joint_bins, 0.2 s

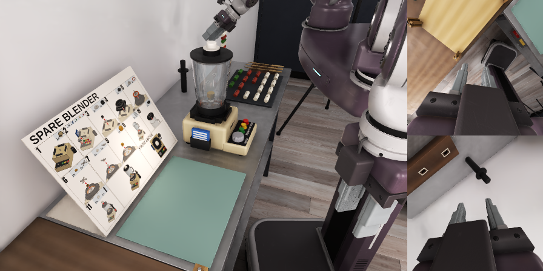R joints 62 36 38 81 -90 -38 -105, 404 -541 232, 70 0 -72, 44 78 44, 46. L joints 62 8 29 111 0 32 -51, 209 466 311, 0 -1 -100, 20 -98 1, 32. Torso joints 823. Base. Camera 410 729 632, 1 -81 -58, -100 -1 -1

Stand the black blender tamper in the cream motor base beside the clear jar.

136 140 134 108 99 96 66 124 128 128 128 128 128 128 128 88 128 128 128 128
